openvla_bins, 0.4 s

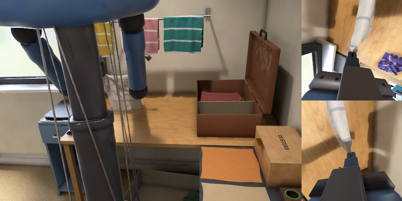R -89 -175 1658, 4 68 73, 7 -73 68, 2. L -315 -168 1686, 18 68 71, -6 73 -68, 2. Base. Camera 1516, -8 -92 -38

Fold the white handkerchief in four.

150 133 130 128 128 128 0 142 133 132 128 128 128 0 128 128 128
